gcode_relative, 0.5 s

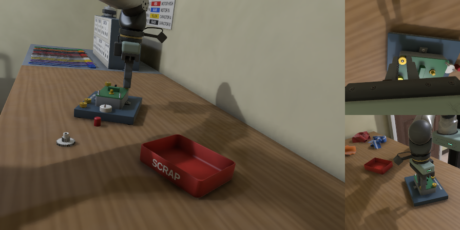R 662 378 73, 0 0 -100, -22 -98 0, 16. Camera 449 -385 256, 42 85 -32, 91 -40 14

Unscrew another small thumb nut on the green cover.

G91 G1 X0.0 Y0.0 Z3.2 A0.0 B0.0 C13.8 S0.0
